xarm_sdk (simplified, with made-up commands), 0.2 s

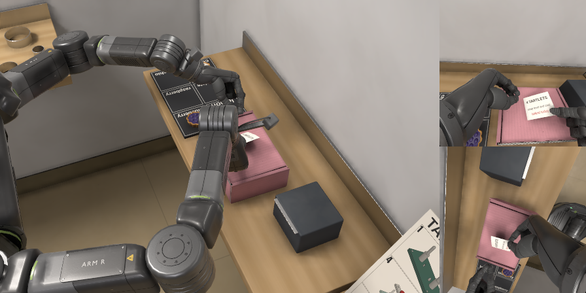R 614 -10 112, 41 75 -51, -4 -55 -84, 0, tips 15 43 122, 17 52 123, 6 45 63, -10 42 56, -22 41 51. L 652 91 123, 16 -65 -75, -97 -24 0, 0, tips 15 -41 124, 24 -50 125, 7 -50 125, -10 -41 61, -21 -40 55. Base. Camera 252 -736 985, 27 62 -74, 92 -39 1
right.set_servo_cartesian([613.9, -9.9, 111.7, -121.5, -11.2, -21.9])
right.set_gripper_position(0)
right.move_thumb(15.4, 43.2, 122.0)
right.move_index(17.0, 52.0, 123.2)
right.move_middle(6.3, 45.1, 62.7)
right.move_ring(-10.4, 42.4, 56.1)
right.move_little(-21.8, 41.4, 51.3)
left.set_servo_cartesian([652.3, 91.2, 123.2, 179.9, -41.8, -76.3])
left.set_gripper_position(0)
left.move_thumb(15.1, -41.2, 124.3)
left.move_index(23.9, -50.2, 125.3)
left.move_middle(6.5, -49.9, 125.2)
left.move_ring(-9.9, -41.1, 60.7)
left.move_little(-21.2, -40.3, 54.7)
base.move(0.0, 0.0, 0.0)

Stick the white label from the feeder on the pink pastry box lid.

right.set_servo_cartesian([613.3, -9.8, 111.5, -121.6, -11.1, -22.6])
right.move_thumb(20.7, 68.4, 108.9)
right.move_index(21.9, 26.3, 108.1)
right.move_middle(6.2, 45.2, 62.6)
right.move_ring(-10.6, 42.7, 55.8)
right.move_little(-21.4, 41.3, 51.3)
left.set_servo_cartesian([652.3, 91.0, 123.2, 179.9, -41.7, -76.3])
left.set_gripper_position(2)
left.move_thumb(15.1, -44.7, 123.6)
left.move_index(22.7, -48.5, 125.0)
left.move_middle(6.4, -48.4, 124.5)
left.move_ring(-10.5, -40.9, 60.8)
left.move_little(-20.8, -40.3, 54.6)
base.move(0.0, -0.1, 0.0)
